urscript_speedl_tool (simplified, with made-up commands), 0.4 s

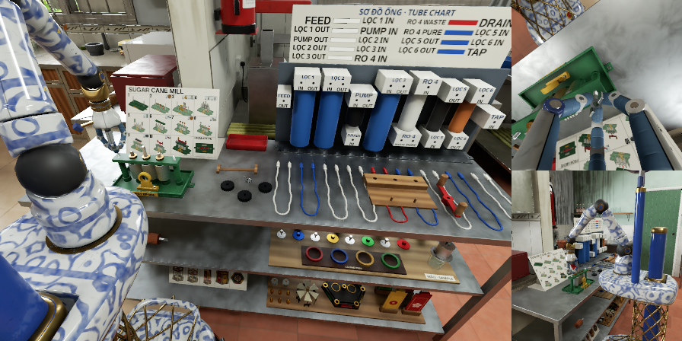R -504 493 807, -1 100 0, -40 -1 92, 12, tips 0 -15 147, 12 6 147, -11 7 146. Base. Camera 649, 0 59 80, 100 0 0

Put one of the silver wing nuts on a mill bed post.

speedl(in_tool([-0.001, 0.000, 0.007, 0.03, -0.01, 0.00]), a=5)
rq_move(255)
set_thumb([0.000, 0.000, 0.000])
set_index([-0.002, 0.003, 0.002])
set_middle([0.000, 0.000, 0.000])
set_base([0.000, 0.000, 0.000])
